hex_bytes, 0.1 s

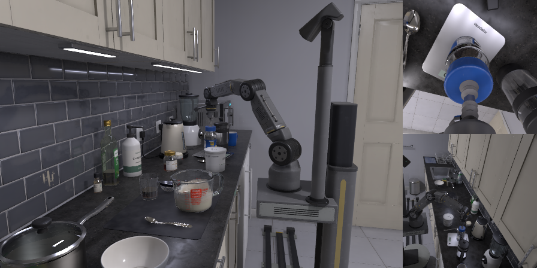R 52 252 1693, -3 100 6, -38 -7 92, 0. Base. Camera 442, 0 17 98, 100 1 0

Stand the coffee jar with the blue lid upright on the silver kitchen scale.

7FE7FC821800800800000800800800
